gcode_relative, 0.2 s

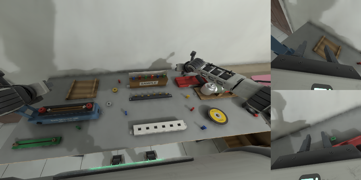R 630 -401 69, 70 -13 -70, -17 -98 0, 36. L 426 398 193, 74 35 -57, 42 -91 0, 60. Base. Head -6 52. Camera 115 -8 516, 61 -6 -79, -10 -99 0

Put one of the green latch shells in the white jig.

T1 G91 G1 X-8.9 Y-25.3 Z1.1 A1.0 B6.1 C-0.8 S35.8
